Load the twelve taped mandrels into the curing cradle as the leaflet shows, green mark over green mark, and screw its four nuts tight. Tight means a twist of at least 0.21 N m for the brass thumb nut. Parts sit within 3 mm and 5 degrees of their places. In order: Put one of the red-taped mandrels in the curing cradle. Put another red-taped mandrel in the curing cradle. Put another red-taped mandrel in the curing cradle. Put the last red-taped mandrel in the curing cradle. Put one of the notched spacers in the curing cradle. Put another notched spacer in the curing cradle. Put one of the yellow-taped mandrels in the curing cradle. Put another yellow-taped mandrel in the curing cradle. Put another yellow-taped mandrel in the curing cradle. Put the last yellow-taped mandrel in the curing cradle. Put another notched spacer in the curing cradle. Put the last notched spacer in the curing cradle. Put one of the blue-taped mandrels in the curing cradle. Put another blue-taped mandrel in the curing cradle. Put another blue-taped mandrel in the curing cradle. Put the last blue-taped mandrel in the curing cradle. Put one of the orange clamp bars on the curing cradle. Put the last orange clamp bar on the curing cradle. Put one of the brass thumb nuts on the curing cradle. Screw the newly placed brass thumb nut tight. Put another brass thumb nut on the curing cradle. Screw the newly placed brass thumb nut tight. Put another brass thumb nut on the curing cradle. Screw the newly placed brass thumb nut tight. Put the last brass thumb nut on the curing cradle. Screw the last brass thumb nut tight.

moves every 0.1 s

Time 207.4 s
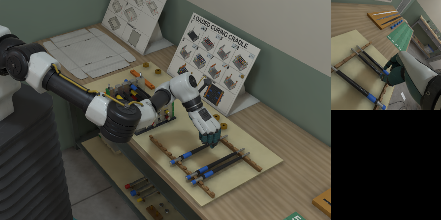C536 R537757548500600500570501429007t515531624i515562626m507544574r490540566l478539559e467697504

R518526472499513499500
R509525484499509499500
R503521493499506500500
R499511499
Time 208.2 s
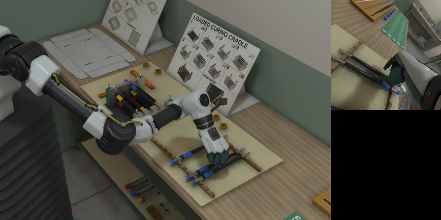C536 R543769540500600500559500419007t515531624i515562626m507544574r490540566l478539559e462714511

hold
hold
R499505500
R500511500500501500500
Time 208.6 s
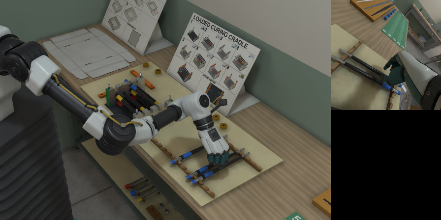C536 R543771540500600500558500419007t515531624i515562626m507544574r490540566l478539559e462715512

R499516500
R499516500
R499512500
R499506500
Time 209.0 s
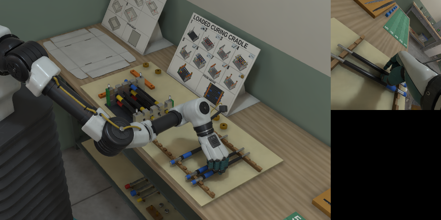C536 R543777540500600500558500418007t515531624i515562626m507544574r490540566l478539559e459720516

R498502500
hold
hold
R499499501
hold
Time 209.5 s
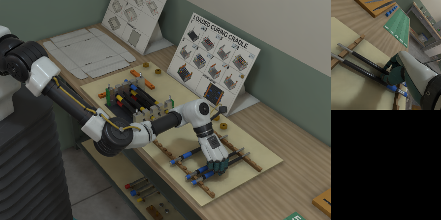C536 R543777540500600500558500418006t515533624i515562626m507544574r490540566l478539559e459721516

Rt500497501
Rt500498501i500494500
hold
Rt500498500i501494500
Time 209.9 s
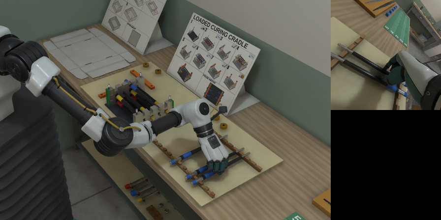C536 R543777540500600500558500418004t515532624i516559626m507544574r490540566l478539559e459721516

Rt501503499i501496498
Rt501508498i501492497m500500498r500500498l501500499
Rt501513496i502488495m500500497r500500497l501500497
Rt501513496i502487495m500500497
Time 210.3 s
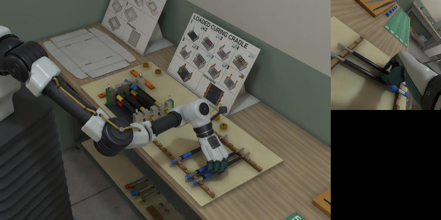C536 R543778540500600500558500418002t515534624i516558625m507544572r490540564l479539557e459721517

Rm500500497r500500497l501500497
Ri502488496m500500497r500500497
Rm500500497l500500498
Rm500500497r500500497l500500498
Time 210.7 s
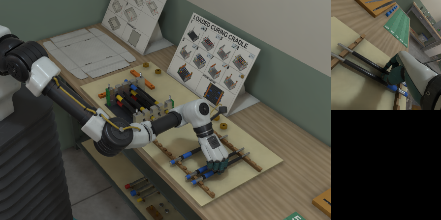C536 R543778540500600500558500418002t515534624i516558625m507544568r490540560l479539554e459721517

hold
Rm500500497r500501497l500501498
R499497500
Rm500500497r500501498l500501498
hold
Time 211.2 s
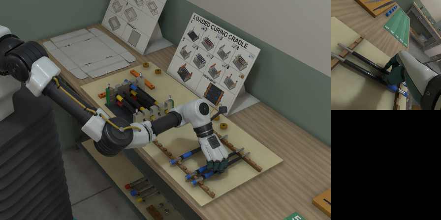C536 R543778540500600500558500418002t515534624i516558625m507545564r490541557l478541552e459721517

hold
R499489500m500501499r500501499l500501499
R499479500500499500500
R499467502500496500500
R497459506500493500500r499502499
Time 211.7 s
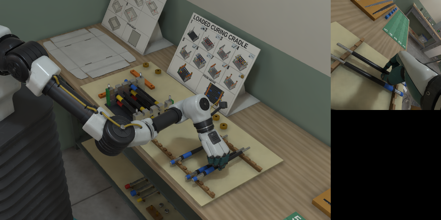C536 R543771540500600500560500420002t515534624i516558625m507545563r490542556l478542551e461716512

R494452516500488500500
R490451526500485500500
R486459537500482501500
R484466544500480501500
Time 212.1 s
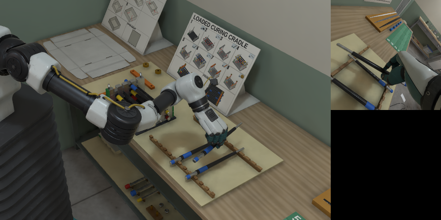C536 R540753550501600500575499433002t515534624i516558625m507545563r490543556l478542551e467697505

R482476546500480501500
R481481546500480500500
R480487545501481500500
R480489545501480500500
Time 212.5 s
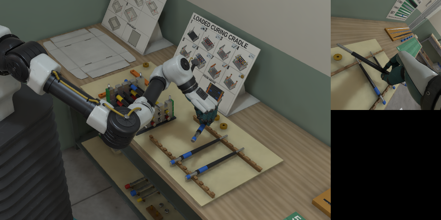C536 R532746569500600500590500457002t515534624i516558625m507545563r490543556l478542551e465709512

R479492543500480500500
R478494543500480500500
R477495541500480500500
R476496541500480500500
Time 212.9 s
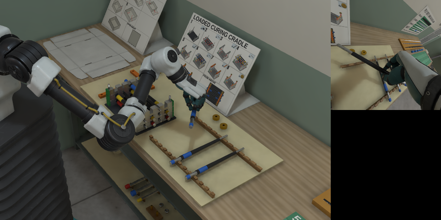C536 R524744586500600500599500484002t515534624i516558625m507545563r490543556l478542551e459724525

R475497541500480500500
R473498541500480500500
R472498540501480500500
R470498540501480500500t503512497
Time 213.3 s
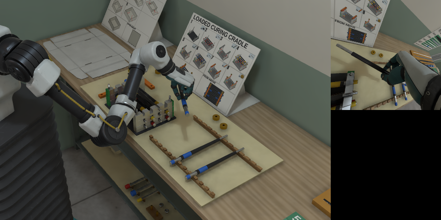C536 R513743603500600500599500513002t515534624i516558625m507545563r490543556l478542551e451735540

R468498541500481500500
R466498542500481500500
R463499543501481500500
R462500541501482500500
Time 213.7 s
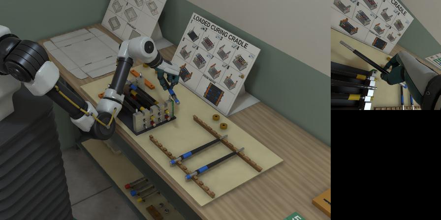C536 R499744620500600500592500539002t516534624i516558625m507545563r490543556l478542551e439741557

R464502537500484500500
R470504530500487500500
R479509520500491500500
R488511510501494500500
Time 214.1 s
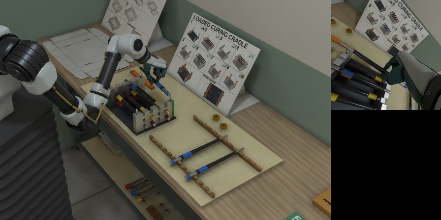C536 R487746633500600499583500556002t516534624i516558625m507545563r490543556l478542551e426744569

R495508503t500512496
hold
hold
hold
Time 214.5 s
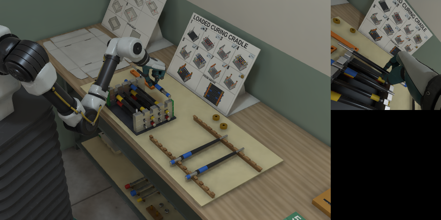C536 R486749634500600500581500558002t515534624i516558625m507545563r490543556l478542551e425745568

R498497500
hold
hold
hold
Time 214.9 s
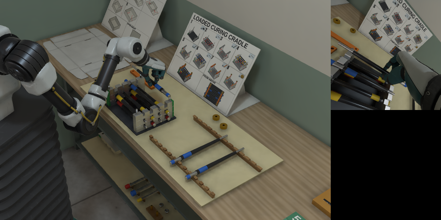C536 R486749634500600500581500558002t515534624i516558625m507545563r490543556l478542551e425745568

R498505499
R497514499499500499500
R496521499
R497523500
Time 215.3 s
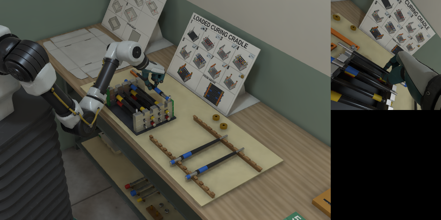C536 R486755634500600499581500558002t515534624i516558625m507545563r490543556l478542551e422746566

R499520500
R499518499
R499511500
R498507500
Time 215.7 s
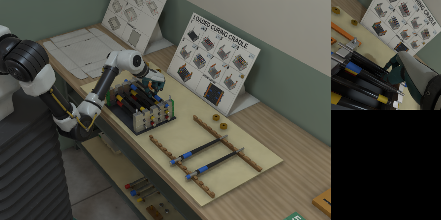C536 R486763634500600499581500558002t515534624i516558625m507545563r490543556l478542551e420748563

hold
R499499499
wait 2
Rt501509497i501491497
R499499500t500503499i500497499
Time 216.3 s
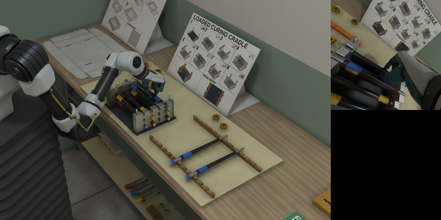C536 R486764634500600499581500558002t515534624i516558625m507545563r490543556l478542551e420748563

Rt500499500i500501500
Rt500497500i500503500
Rt500497500i500503500
hold
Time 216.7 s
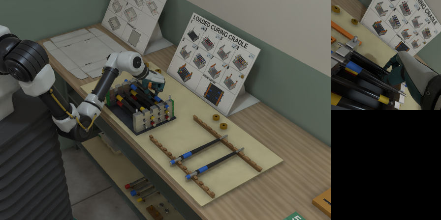C536 R486764634500600499581500558007t515531624i516561625m507545563r490543556l478542551e420748563

Rt500499500i499502500m500499503r500498502l500499502
Rr500499504l500499503
Rr500499503
Rm500500502
Rm500500502r500500502l501500502
hold
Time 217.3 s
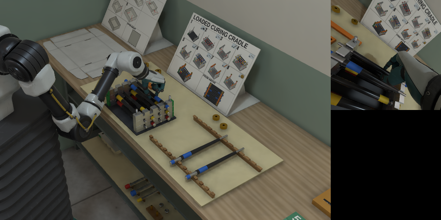C536 R486764634500600499581500558008t515531624i515563626m507544566r490542559l478541553e420748563

Rm500500502r500500502
R499497499t500501500l500499501
R499491499m499500502r500499501
R499483499m499500502r500499501l500499501
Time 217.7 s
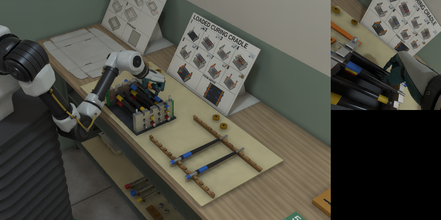C536 R486762634500600499581500558007t515532624i515563626m506544569r490541562l478540556e420748563

R504473498500496500500r500500502l501500502
R511468495500490500500m500500502r500500502l501499502
R524468488500485500500t500499500m500500502r500500502l501499502
R533475482500483500500m500500502r500500502l500500502
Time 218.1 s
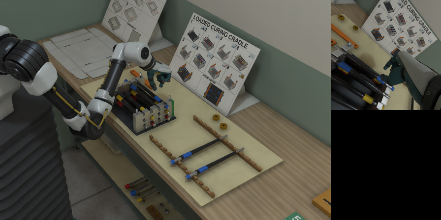C536 R493751630501600499572500570007t515531624i515563626m506544571r490541564l479539558e432744560

R537484478500482500500m500500502r500500502
R535490477501481500500m500500502
R531494476501481500500r500499501
R529496474501481500500m500500501
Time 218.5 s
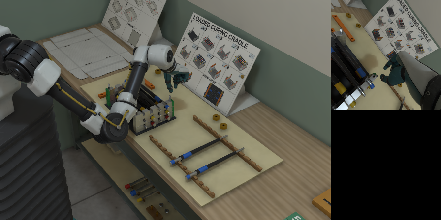C536 R507747621501600500550500586007t515531624i515563626m506544573r490540566l478539559e453733541

R526498473500481501500
R524499472500481501500
R522499471501482500500
R519499469501482500500
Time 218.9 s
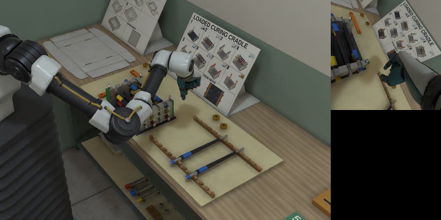C536 R518748609500600500525500597007t515531624i515563626m506544574r490540566l478539559e465717525

R516498468501481500500
R514499468500481500500
R512501466500481500500
R509502465500481500500
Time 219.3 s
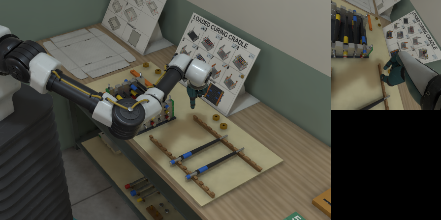C536 R524748596501600500499500600007t515531624i515563626m506544574r490540566l478539559e470703516

R507503464500481500500
R504505463500481500500
R501508462500481501500
R500512461500481501500
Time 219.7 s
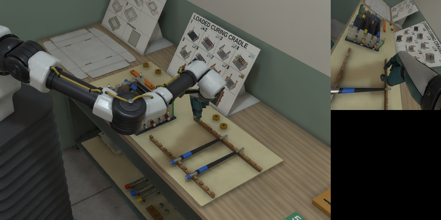C536 R526752580500600500472500596007t515531624i515563626m506544574r490540566l478539559e471695512

R497518462500481500500
R495523464500482500500
R495527470499484500500
R496529479499486500500
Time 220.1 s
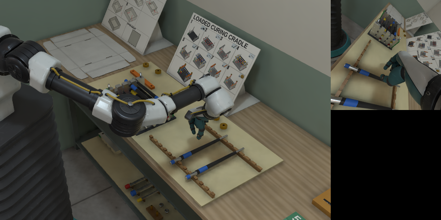C536 R526762567500600501449500586007t515531624i515563626m506544574r490540566l478539559e471697512

R496526488499489500500
R497519495500493500500
R497509498
hold
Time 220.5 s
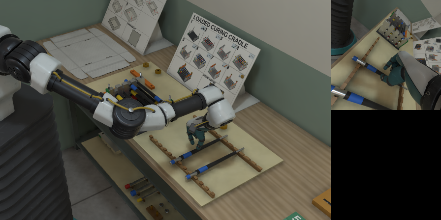C536 R525770564500600501442499582007t515531624i515563626m506544574r490540566l478539559e470705518

R498498500
hold
hold
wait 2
R498503501499499500500
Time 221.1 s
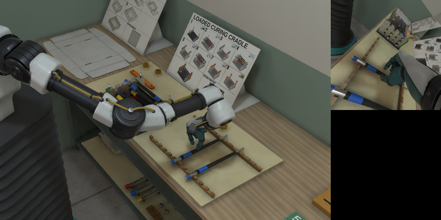C536 R525770564500600501442499582007t515531624i515563626m506544574r490540566l478539559e470705518

R497510502
R497515502
R498515500
R498510500
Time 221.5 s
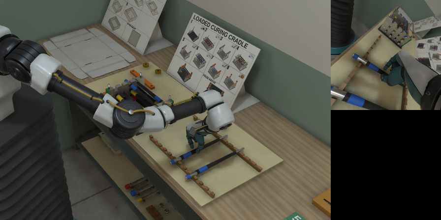C536 R525775565500600500441500581007t515531624i515563626m506544574r490540566l478539559e469709522

R498505500
R498501500
hold
hold
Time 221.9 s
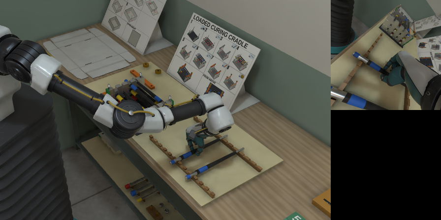C536 R525777565500600500441500581007t515531624i515563626m506544574r490540566l478539559e469710523

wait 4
R497498499
hold
hold
hold
Rt500504500i501494500
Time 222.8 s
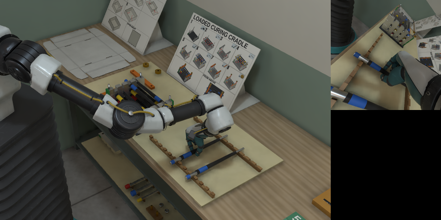C536 R525777565500600500442500581007t515531624i515563626m506544574r490540566l478539559e469710523

hold
Rt500504500i501494500
Rt500501500i500498499
Rt501506498i501493497m500500499r500500499
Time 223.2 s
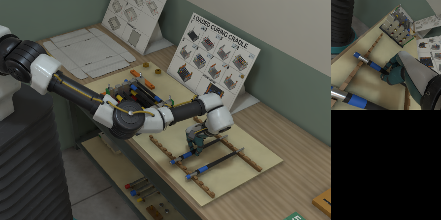C536 R525777565500600500441500581004t515532625i516559626m506544574r490540566l478539559e469710523

Rt501511497i502489496m500500497r500500497l501500497
Rt501514496i502488496
R498497500t501513496m500500497r500500497
Rt501513496i502488496m500500497r500500497l501501498
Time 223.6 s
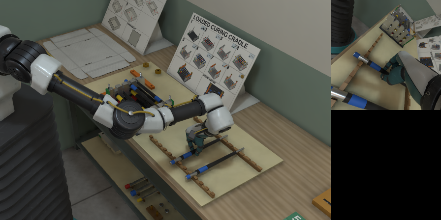C536 R525778565500600500442500581002t515533624i516557625m506544571r490540563l479539557e469710523

Rm500500497l501501498
Rm500500497r500500497l500500498
Rm500500497l500500498
Rm500500497r500501497l500500498
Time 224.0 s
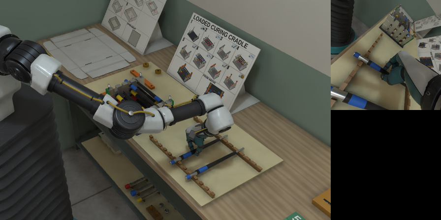C536 R525777565500600500442500581002t515533624i517557625m506544567r490540560l479540554e469710523

R498493500
R498485500m500500497r500501498l500501498
R499474501500502499500
R499463503500506500500
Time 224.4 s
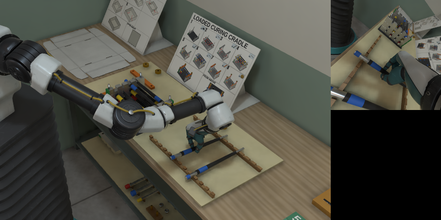C536 R525773565500600500442500582002t515533624i517557625m507544564r490541557l478541552e469707519

R501455511500511500500m500501499r500501499l500501499
R504450521500515500500
R506453531500518500500
R507460538501519500500t502513496r499501499
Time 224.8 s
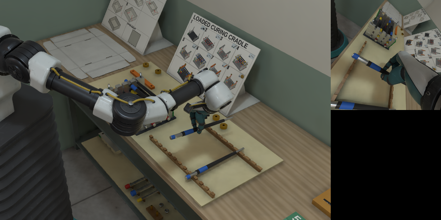C536 R527755573500600499459501591003t515533624i517557625m507545563r490542556l478542551e471696513

R506470542501520500500
R504476545500521500500
R499481546500521500500
R492485546501520499500
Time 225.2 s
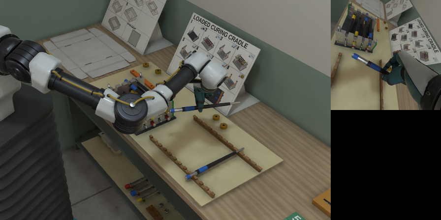C536 R529745591499600499487501599003t515533624i517557625m507545563r490542556l478542551e472701519

R483490542501520499500
R474494538500520499500
R466497530500520500500
R461498521500518500500
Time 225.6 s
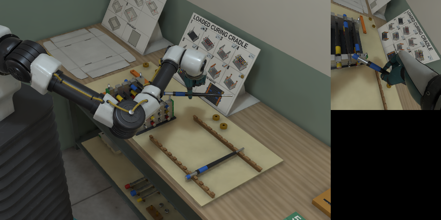C536 R520743606500600499515501599003t515533624i517557625m507545563r490542556l478542551e469709521

R456498512500518500500
R453497506501517500500
R451498500501516500500
R451498496500515500500
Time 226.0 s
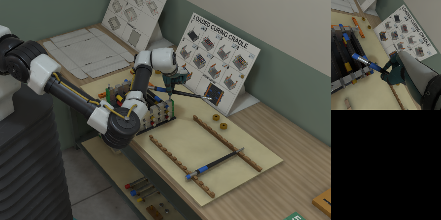C536 R501743609501600500538500592003t515533624i517557625m507545563r490542556l478542551e465710513

R454498494500514501500t503513496r500501500
R463498495500511501500
R475498496500506501500
R488499499
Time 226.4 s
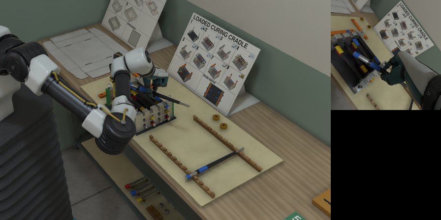C536 R486743607500600500552500585003t516533624i517557625m507545563r490543556l478542551e463709507

R497498501
hold
hold
hold
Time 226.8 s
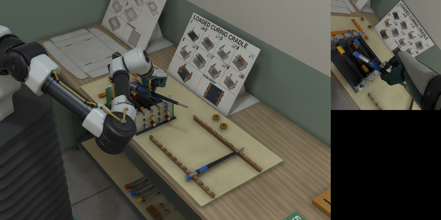C536 R486742606500600500552500585003t516533624i517557625m507545563r490543556l478542551e463709506

hold
R499500502
R499500503
hold
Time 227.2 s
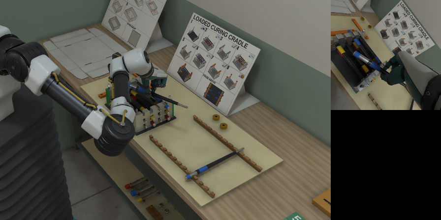C536 R486743607499600500552500585003t516533624i517557625m507545563r490543556l478542551e462712507

hold
hold
B500503500
B500514500
B500529500
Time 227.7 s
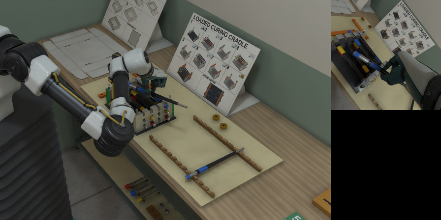C536 R485743607499600500552500585003t516533624i517557625m507545563r490543556l478542551e460712509

B500539500
B500539500
B500529500
R503501500500501500500
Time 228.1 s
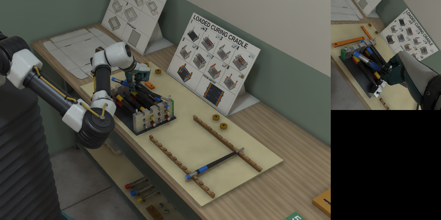C536 R469742616500600500552500585003t516533624i517557625m507545563r490543556l478542551e447713516

hold
hold
hold
hold
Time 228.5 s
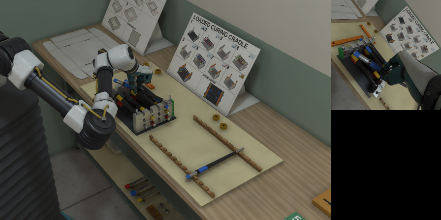C536 R472744614499600500553500585003t516533624i517557625m507545563r490543556l478542551e446713516

R493495504
hold
hold
hold
